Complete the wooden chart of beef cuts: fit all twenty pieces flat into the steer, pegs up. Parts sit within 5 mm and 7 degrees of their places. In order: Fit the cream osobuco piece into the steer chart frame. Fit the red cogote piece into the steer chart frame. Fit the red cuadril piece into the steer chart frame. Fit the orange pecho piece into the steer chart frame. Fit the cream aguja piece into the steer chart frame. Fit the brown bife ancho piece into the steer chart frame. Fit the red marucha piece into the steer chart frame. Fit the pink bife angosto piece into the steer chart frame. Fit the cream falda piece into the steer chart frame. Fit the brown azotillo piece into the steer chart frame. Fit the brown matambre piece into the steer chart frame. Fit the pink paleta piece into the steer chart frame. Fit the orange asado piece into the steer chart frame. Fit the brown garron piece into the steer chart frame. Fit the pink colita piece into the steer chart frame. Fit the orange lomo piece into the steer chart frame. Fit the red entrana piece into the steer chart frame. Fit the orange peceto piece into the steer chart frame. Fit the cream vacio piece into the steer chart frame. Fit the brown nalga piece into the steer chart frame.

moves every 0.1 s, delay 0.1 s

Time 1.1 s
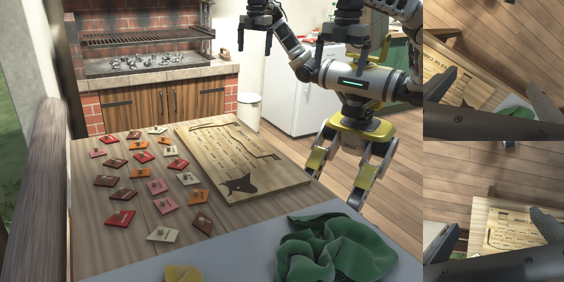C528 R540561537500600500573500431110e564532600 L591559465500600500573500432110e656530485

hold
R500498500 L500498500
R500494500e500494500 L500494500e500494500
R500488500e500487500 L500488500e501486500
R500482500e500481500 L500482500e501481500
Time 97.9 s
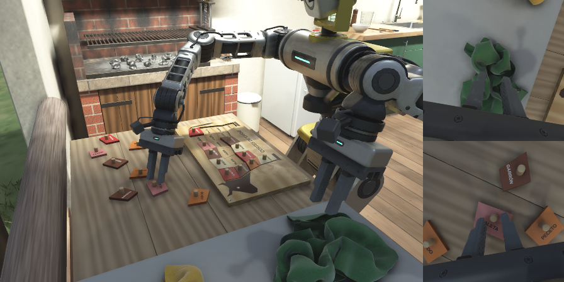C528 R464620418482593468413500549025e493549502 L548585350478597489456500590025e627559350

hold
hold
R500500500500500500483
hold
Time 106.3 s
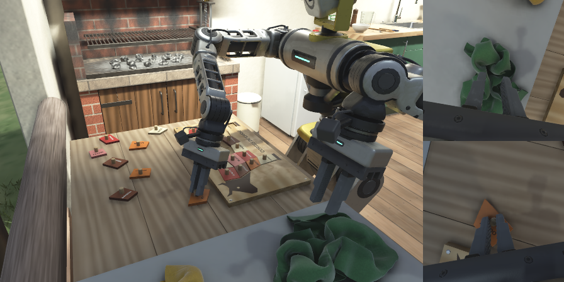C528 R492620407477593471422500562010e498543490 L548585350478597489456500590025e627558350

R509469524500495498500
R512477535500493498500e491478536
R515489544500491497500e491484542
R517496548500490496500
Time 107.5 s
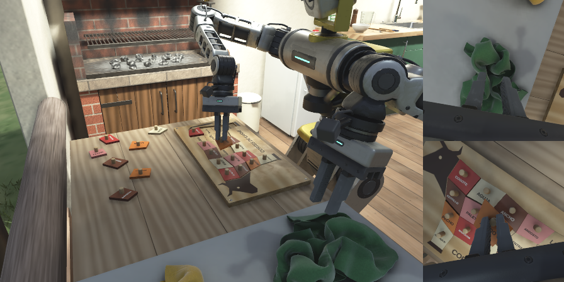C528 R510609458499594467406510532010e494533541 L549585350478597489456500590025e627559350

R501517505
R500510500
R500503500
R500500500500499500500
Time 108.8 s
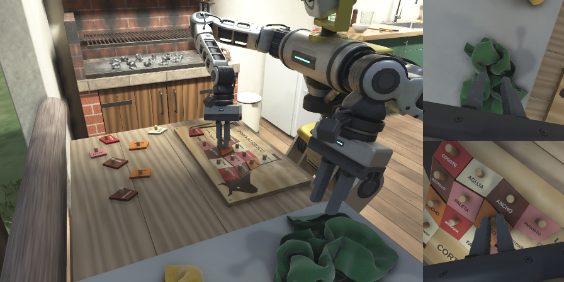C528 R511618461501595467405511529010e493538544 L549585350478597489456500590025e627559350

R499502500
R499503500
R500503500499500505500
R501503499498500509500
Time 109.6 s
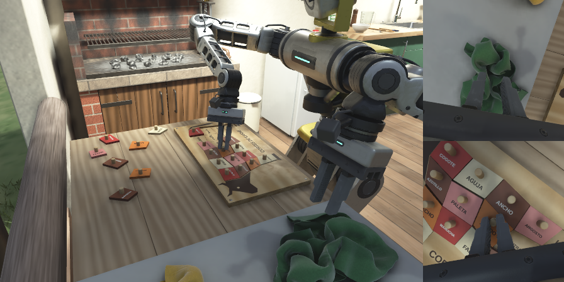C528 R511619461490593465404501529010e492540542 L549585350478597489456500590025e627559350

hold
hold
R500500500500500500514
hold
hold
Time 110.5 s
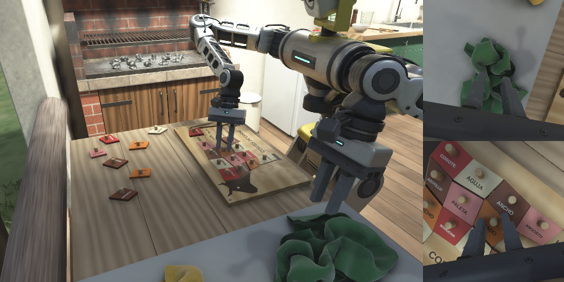C528 R511619461489593464404500529024e492539542 L548585350478597489456500590025e627559350

R477479484497502501500e502489499
R467484477496504501500e500493493
R461493473496504501500e498499486
R458498470496504502500
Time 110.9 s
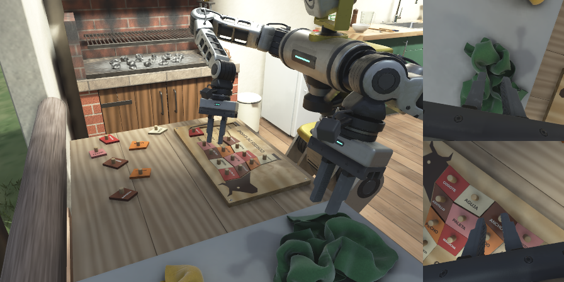C528 R502611455487591461405500532024e493534541 L549585350478597489456500590025e627558350

R457499470496504502500
R457500471496504502500
R457500471495505502500
R458500470495505502500e497507478
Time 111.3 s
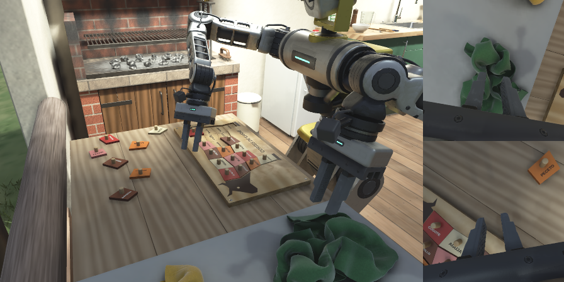C528 R483610442483589457407500537024e491537533 L549585350478597489456500590025e627559350

R458500470495504502500
R458500470496504502500
R458500471496505502500
R461501473496504503500
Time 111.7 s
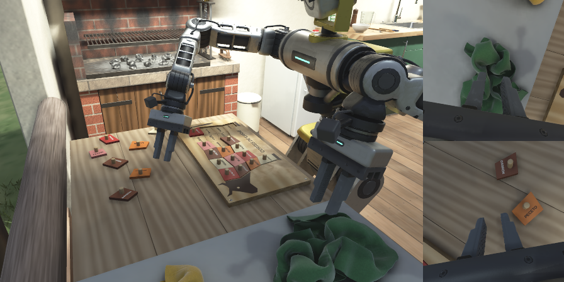C528 R465610429478585453410501544024e490542522 L549585350478597489456500590025e627559350

R466501477496503503500
R473501482497503502500
R481502487
R489502492499501501500
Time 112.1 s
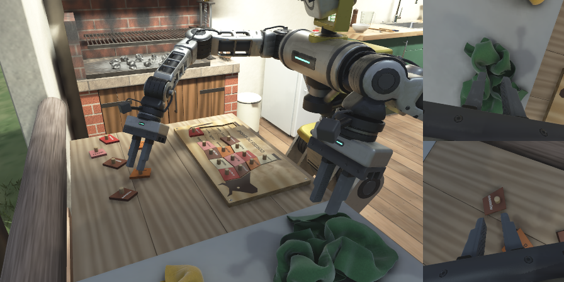C528 R450611418473582450412500548024e491548511 L548585350478597489456500590025e627559350

hold
R499501499
hold
hold
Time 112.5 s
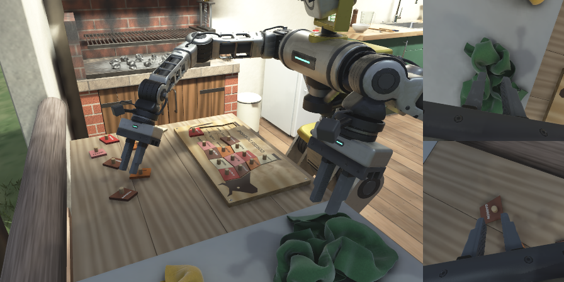C528 R447611416472581449413500549024e491550508 L549585350478597489456500590025e627559350

R497507496 Le502495501
R494515492
R493519489
R494519489
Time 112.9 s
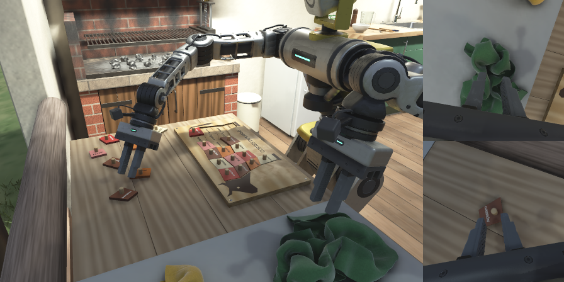C528 R445614415472581449413500549024e492552505 L548585350478597489456500590025e628557350

R495514490
R496510493
R497505497
R499502499
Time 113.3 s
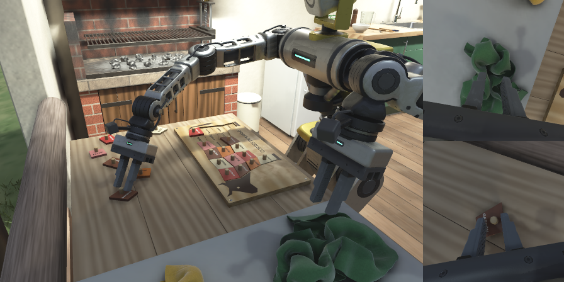C528 R443621410472581449413500549024e495558498 L549585350478597489456500590025e628558350

R500500500500501500500
R500500500500501500483
hold
hold
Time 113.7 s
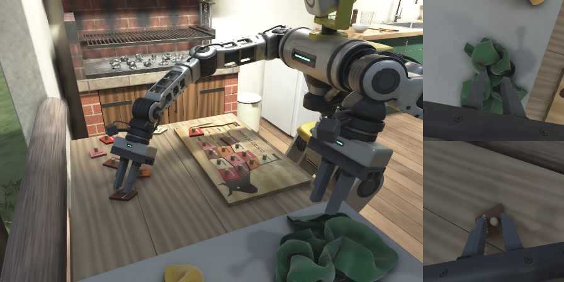C528 R443621410471581450413500550023e495558497 L549585350478597489456500590025e628558350

hold
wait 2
R501490502500499500500
R504479505
R510470513500497500500
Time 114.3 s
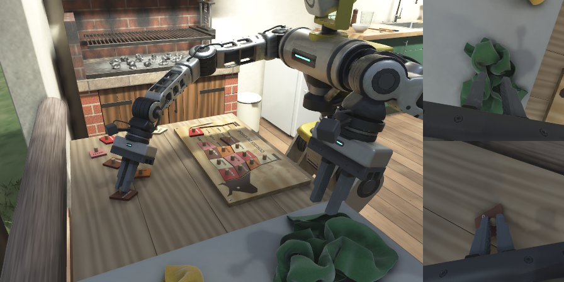C528 R443620410471581450413500549010e494557498 L548585350478597489456500590025e628558350

R517469523500493500500
R523478533500491500500
R529490540500489500500
R532498543500488499500
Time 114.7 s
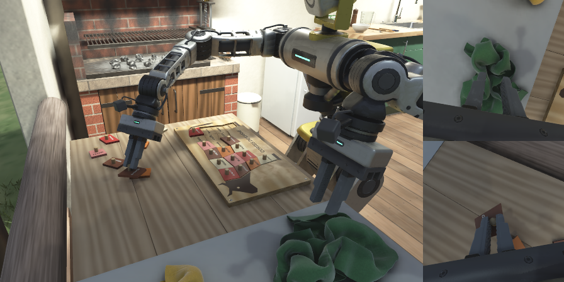C528 R450608420475581447409500542010e490548514 L548585350478597489456500590025e628558350

R533500544500488499500
R533501544500488499500e506495551
R533501543500487500500
R533501543500487500500
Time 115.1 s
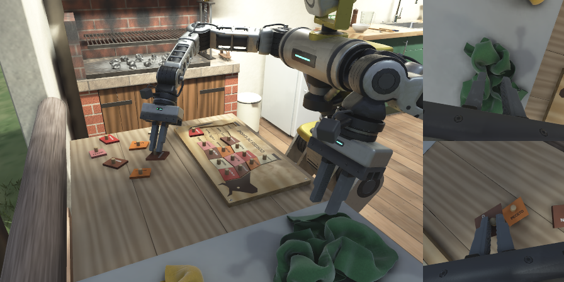C528 R464607439485581443403500526010e491545537 L548585350478597489456500590025e628558350

R533501544501488499500
R532500544501488499500
R532500544500487500500
R533501544500487500500
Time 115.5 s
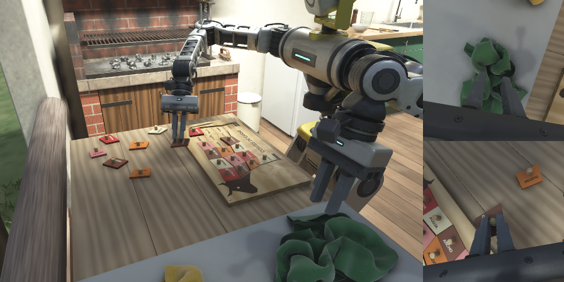C528 R478607457495581442400500508010e497545557 L548585350478597489456500590025e628557350

R533501544500487499500
R533501544500487499500
R533501544500488499500
R533501545501488499500
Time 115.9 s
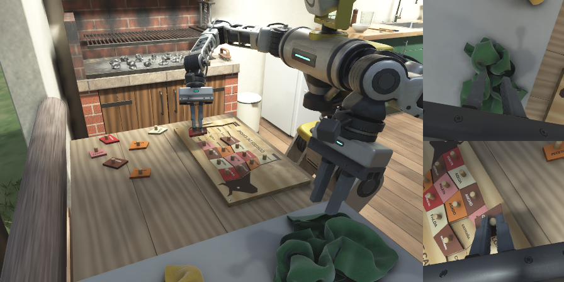C528 R492607476506581442401499489010e510548576 L548585350478597489456500590025e628557350

R533501545501487500500
R533501544500487500500
R532503542500488499500
R527510536500490499500
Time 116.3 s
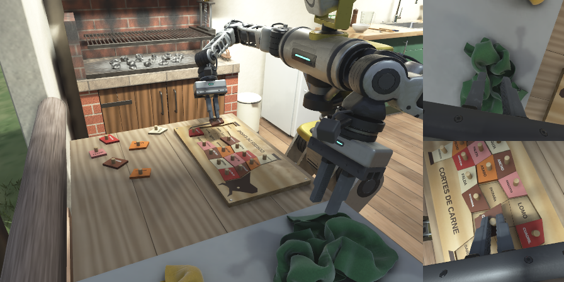C528 R506607496516581444404499472010e529549590 L548585350478597489456500590025e628557350

R520517527500492500500
R511519515501495500500
R504517506
R500511501
